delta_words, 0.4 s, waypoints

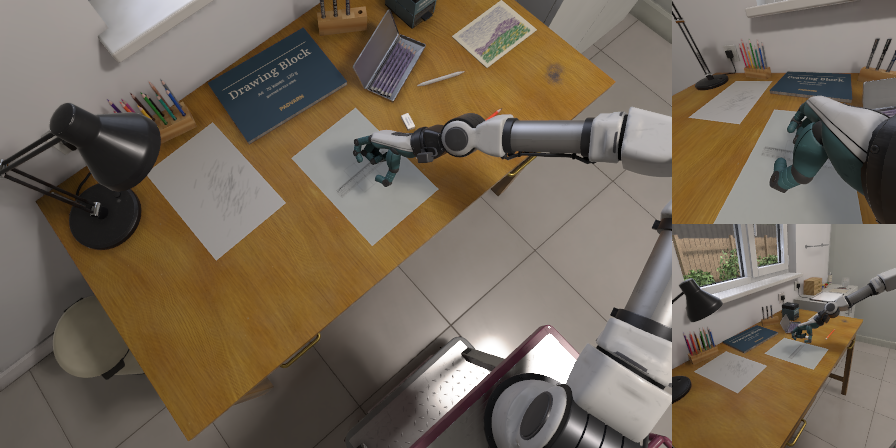R 21 906 402, -48 78 -41, -64 0 76, 29, tips 16 16 107, 16 78 108, 6 44 74, -10 40 66. Camera 981, -5 95 30, 100 5 0

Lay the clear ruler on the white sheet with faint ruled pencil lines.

R right 7 up 16 near 12 tipnear 3 tipleft 3t500500500i500500500m500500500r500500500
